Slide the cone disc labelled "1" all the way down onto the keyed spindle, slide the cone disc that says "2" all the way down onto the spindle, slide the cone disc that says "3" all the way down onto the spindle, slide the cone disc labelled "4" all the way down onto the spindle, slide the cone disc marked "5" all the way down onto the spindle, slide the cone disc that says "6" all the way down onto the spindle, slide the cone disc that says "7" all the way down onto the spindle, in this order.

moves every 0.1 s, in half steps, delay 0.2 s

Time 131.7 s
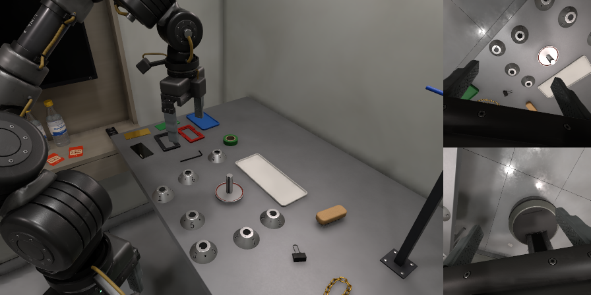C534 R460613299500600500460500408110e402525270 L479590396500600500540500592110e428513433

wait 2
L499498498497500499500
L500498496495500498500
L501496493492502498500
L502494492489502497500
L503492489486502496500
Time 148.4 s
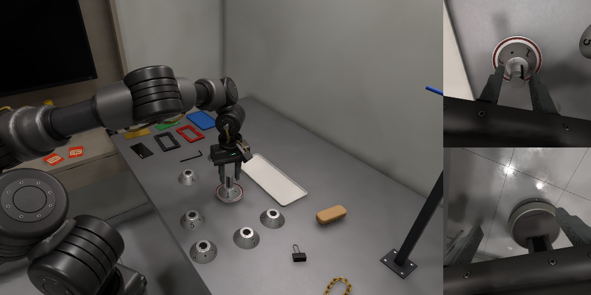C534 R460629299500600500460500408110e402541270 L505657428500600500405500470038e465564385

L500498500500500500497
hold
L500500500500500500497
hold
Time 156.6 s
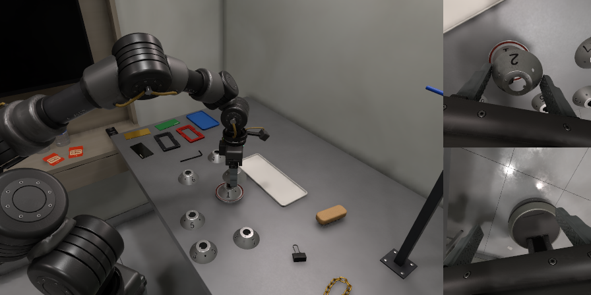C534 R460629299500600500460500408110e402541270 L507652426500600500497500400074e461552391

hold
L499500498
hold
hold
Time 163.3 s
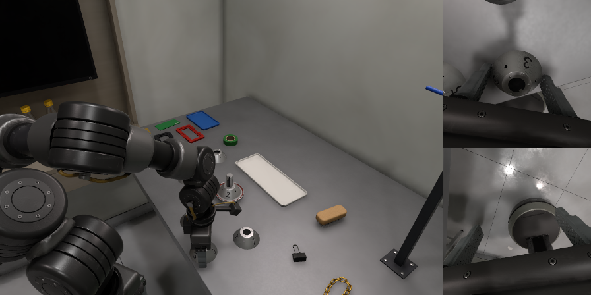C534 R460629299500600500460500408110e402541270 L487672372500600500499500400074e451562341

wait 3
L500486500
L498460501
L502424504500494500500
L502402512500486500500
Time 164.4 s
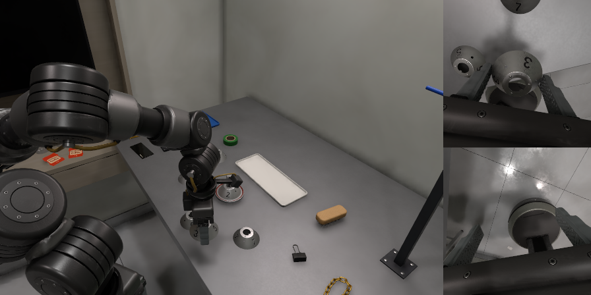C534 R460629299500600500460500408110e402541270 L489651380500600500513500401074e447547347

L538496614500468500500
L536498614502466499500
L536498614500466500500
L538502614500468500500
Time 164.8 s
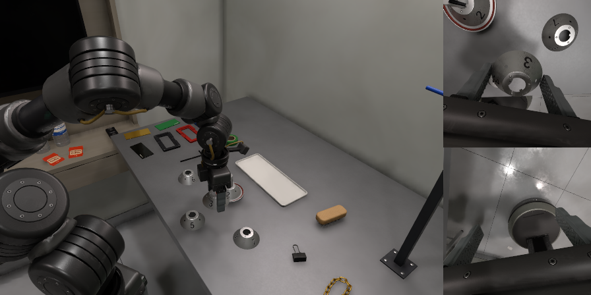C534 R460629299500600500460500408110e402541270 L497648403500600500536500407074e455547366

L536512606500472500500
L530524590502476499500
L519536558502484499500
L509542525502492499500e513528529
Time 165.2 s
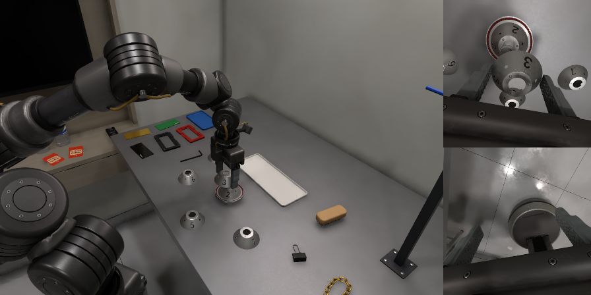C534 R460629299500600500460500408110e402541270 L504651424500600500555500416074e460552387

L502530504
hold
hold
hold
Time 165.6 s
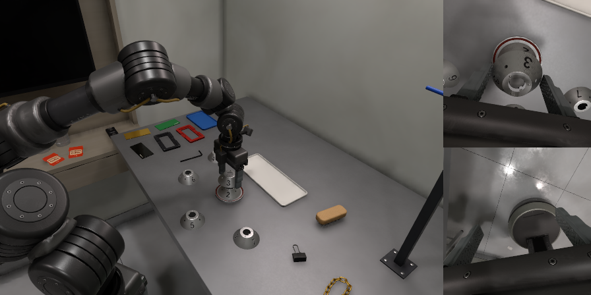C534 R460629299500600500460500408110e402541270 L505657428500600500558500418074e462556391

hold
L500502500
L500506500
L500508500
L500508500
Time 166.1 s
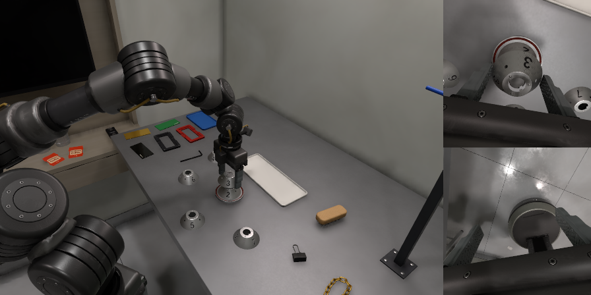C534 R460629299500600500460500408110e402541270 L505657428500600500558500418074e462556390

L500508500
L500508500
hold
hold
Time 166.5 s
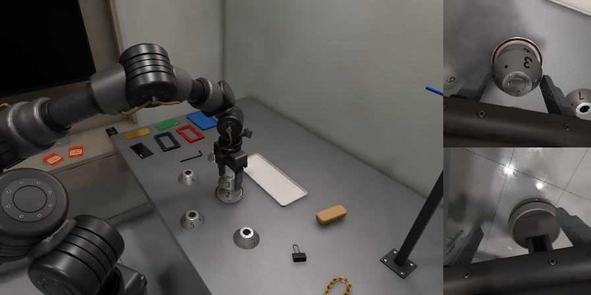C534 R460629299500600500460500408110e402541270 L505659428500600500558500418074e463557391

hold
L499514498
L499530498
L500538500
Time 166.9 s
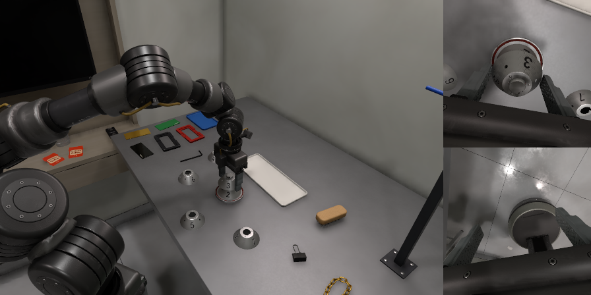C534 R460629299500600500460500408110e402541270 L505659428500600500558500418074e463558391

L500536500
L500526500
L500516500499498498514
hold
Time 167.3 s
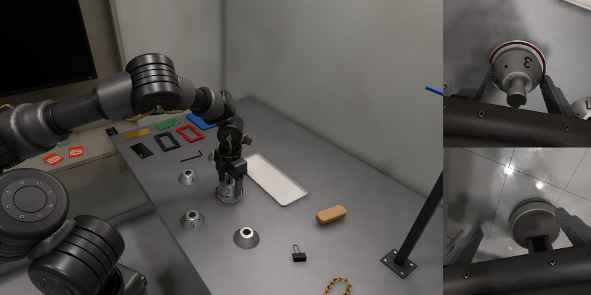C534 R460629299500600500460500408110e402541270 L505667428500600500558500418074e465563391

L499502498500500500500
hold
hold
hold
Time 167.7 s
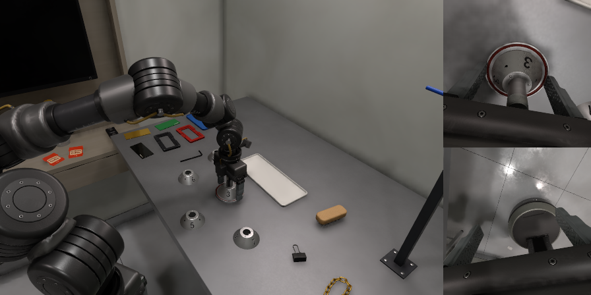C534 R460629299500600500460500408110e402541270 L505668428500600500558500419088e465564391

L500474500
L498448501
L499422503500504500500
L497414511500508500500
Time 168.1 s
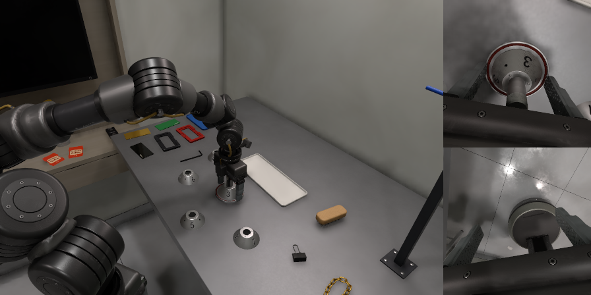C534 R460629299500600500460500408110e402541270 L506665428500600500558500419088e464560391

L489428540500512500500
L482452573500516500500
L479474602498518501500
L477488619498520501500
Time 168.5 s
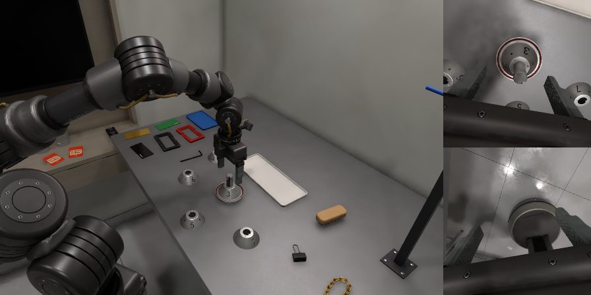C534 R460629299500600500460500408110e402541270 L504650433501600500553500415088e460552395

L474498625500520500500
L473500623500520500500
L475504620500518500500
L476512612502518499500
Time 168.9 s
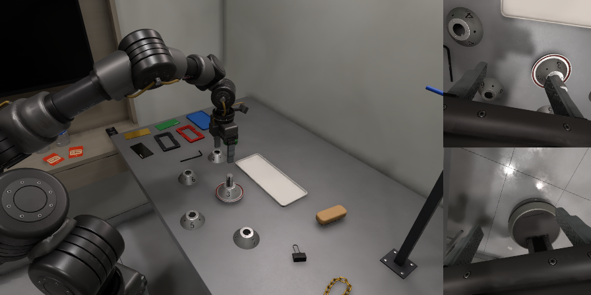C534 R460629299500600500460500408110e402541270 L499648457500600500540500408088e458556414

L481538587502516499500
L486560559502514499500
L495568530500510500500
L498560510
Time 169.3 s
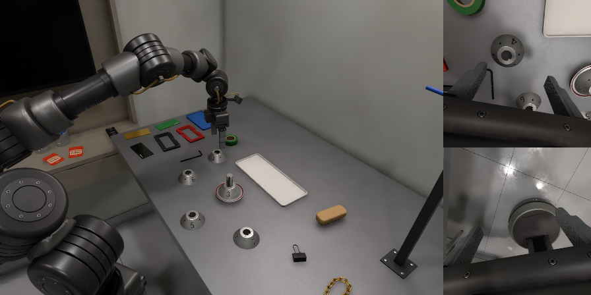C534 R460629299500600500460500408110e402541270 L495653477500600500528500404088e455565431

L500536500
L499512498
hold
hold
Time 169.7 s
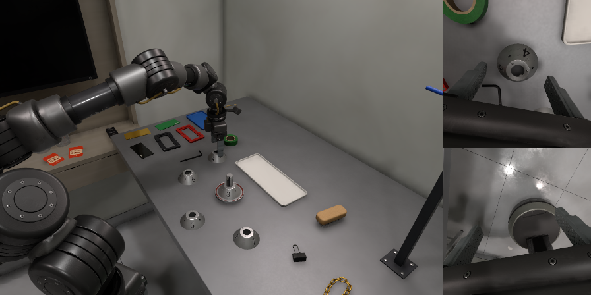C534 R460629299500600500460500408110e402541270 L495663480500600499525500403088e456571433

hold
L500500500
L500502500
L500516500
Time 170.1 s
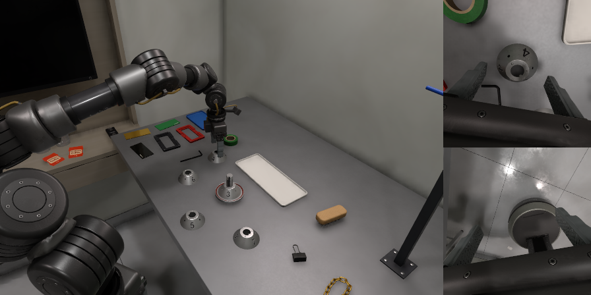C534 R460629299500600500460500408110e402541270 L495663480500600500525500403088e456571433

L499532498500500500497
L500542500
L500540500
L500530500502500499497
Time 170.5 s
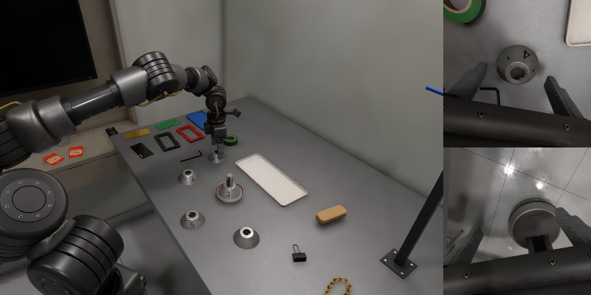C534 R460629299500600500460500408110e402541270 L494667480500600500525500403087e457575433

L499518498
L499508498
hold
hold
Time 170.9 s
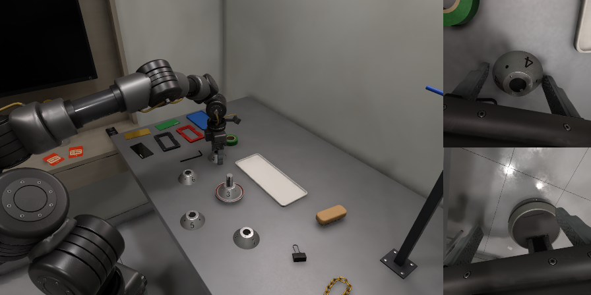C534 R460629299500600500460500408110e402541270 L495672480500600501525501403081e457578433

L499506498498500501497
hold
L500506500500500500497
hold
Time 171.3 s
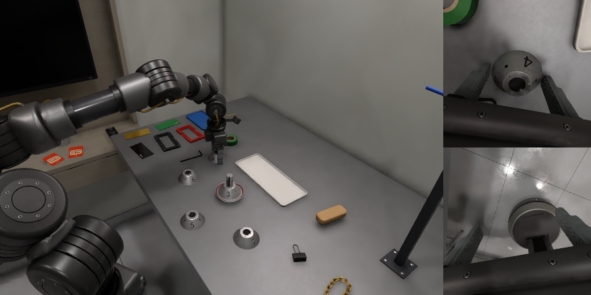C534 R460629299500600500460500408110e402541270 L495672480500600500526500403078e457578433

L500506500500500500497
hold
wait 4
L498488501
L500464500
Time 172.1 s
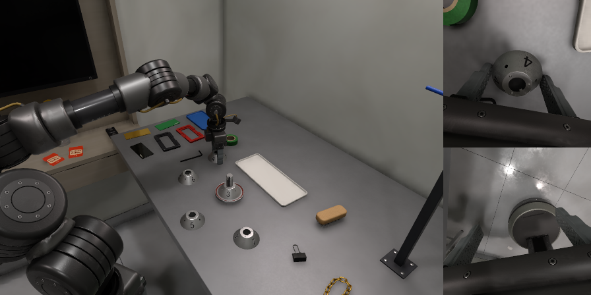C534 R460629299500600500460500408110e402541270 L495672480500600500525500403074e457578433

L501430497500498500497
L502406490500494500500
L504404466500488500500
L512418437500484500500
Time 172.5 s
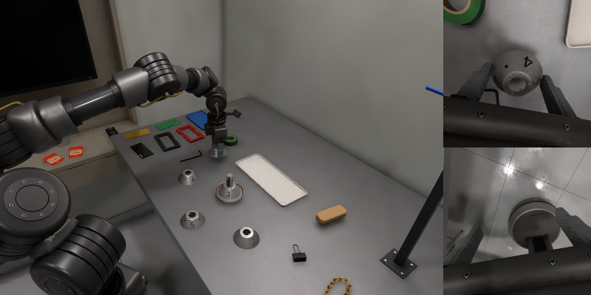C534 R460629299500600500460500408110e402541270 L495660479500600500527500404074e456569431

L518448411501480502500
L521474396501480502500e513452414
L522490388498480501500
L522496388498482501500
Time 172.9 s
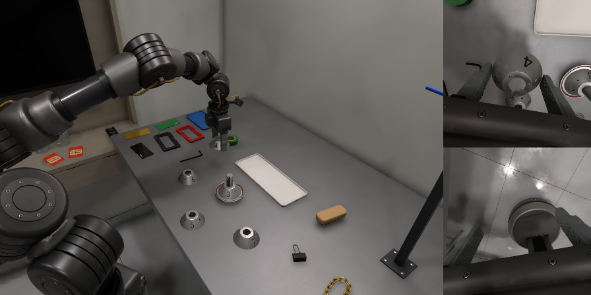C534 R460629299500600500460500408110e402541270 L498649463500600500540500408074e458557416

L523500386500482500500
L524502388500480500500
L521512398500482500500
L517524414500486500500
